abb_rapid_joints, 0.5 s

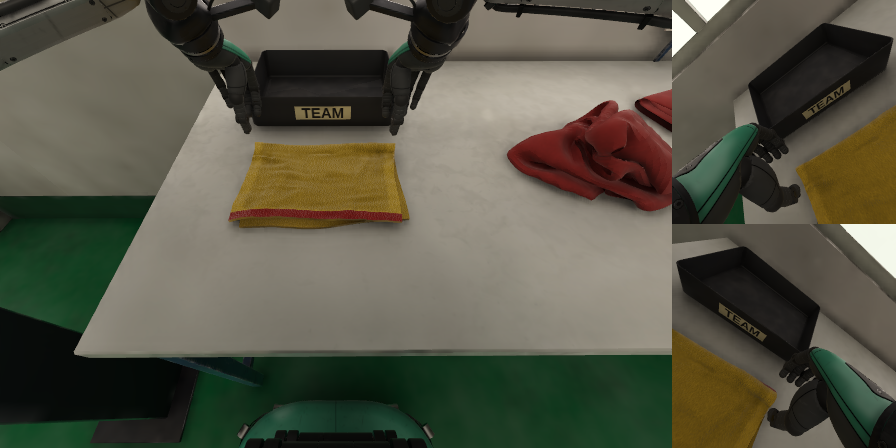R joints -55 144 75 91 -99 66 -120, 633 -101 883, -13 5 -99, 99 0 -13, 47, tips 15 16 124, 21 78 125, 4 78 125, -12 78 121, -28 80 109. L joints 106 44 -80 93 69 -78 51, 636 154 884, -12 -5 -99, -99 -1 12, 47, tips 15 -16 124, 21 -78 125, 4 -78 125, -13 -78 122, -27 -80 109. Torso joints 131. Base. Head 0 38. Camera 205 0 1153, 58 0 -81, 0 -100 0
T_ROB_R: MoveAbsJ [-55.2,144.0,74.6,91.3,-99.0,66.4,-120.2], vmax, fine, tool0;
T_ROB_R: g_MoveTo 47.0;
T_ROB_R: Set_thumb [14.8,15.9,124.5];
T_ROB_R: Set_index [21.1,77.7,125.1];
T_ROB_R: Set_middle [4.1,78.1,125.1];
T_ROB_R: Set_ring [-12.3,78.5,121.5];
T_ROB_R: Set_little [-28.0,80.1,109.3];
T_ROB_L: MoveAbsJ [105.7,43.8,-80.3,92.8,68.7,-77.8,50.8], vmax, fine, tool0;
T_ROB_L: g_MoveTo 46.8;
T_ROB_L: Set_thumb [14.7,-15.8,124.4];
T_ROB_L: Set_index [20.7,-77.6,125.2];
T_ROB_L: Set_middle [3.9,-77.6,125.2];
T_ROB_L: Set_ring [-12.6,-78.1,121.5];
T_ROB_L: Set_little [-27.1,-79.9,109.3];
Set_torso [131.4];
Set_base [0.0,0.0,0.0];
Set_head [0.0,38.0];

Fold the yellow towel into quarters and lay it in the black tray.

T_ROB_R: MoveAbsJ [-51.1,140.2,75.7,96.4,-99.2,68.3,-119.3], vmax, fine, tool0;
T_ROB_R: g_MoveTo 46.9;
T_ROB_R: Set_thumb [14.8,15.5,124.3];
T_ROB_R: Set_index [21.1,78.0,125.2];
T_ROB_R: Set_middle [4.2,78.6,124.9];
T_ROB_R: Set_ring [-12.5,78.6,121.4];
T_ROB_R: Set_little [-28.0,80.3,109.3];
T_ROB_L: MoveAbsJ [108.3,47.7,-78.2,97.7,69.3,-79.9,51.2], vmax, fine, tool0;
T_ROB_L: g_MoveTo 46.4;
T_ROB_L: Set_thumb [14.7,-16.1,124.3];
T_ROB_L: Set_index [20.7,-77.8,125.3];
T_ROB_L: Set_middle [3.8,-78.2,125.0];
T_ROB_L: Set_ring [-12.5,-78.0,121.4];
T_ROB_L: Set_little [-27.1,-80.1,109.3];
Set_torso [130.5];
Set_base [-0.2,-0.1,0.0];
